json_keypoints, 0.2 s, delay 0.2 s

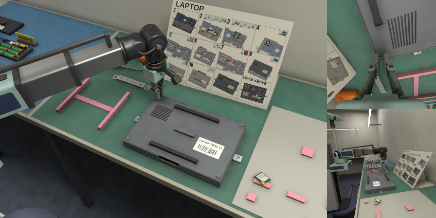R 598 -435 53, 0 0 -100, -97 25 0, 7. Base. Camera -59 -847 820, 58 35 -74, 46 -88 -6
{"arm": {"points": [597.4, -434.8, 172.6, 611.1, -438.5, 52.7, 584.5, -431.5, 52.6]}, "base": [0.0, 0.0, 0.000]}

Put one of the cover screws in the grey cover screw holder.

{"arm": {"points": [598.4, -430.4, 191.6, 608.3, -433.8, 71.6, 589.3, -427.5, 71.6]}, "base": [0.0, -0.2, 0.000]}
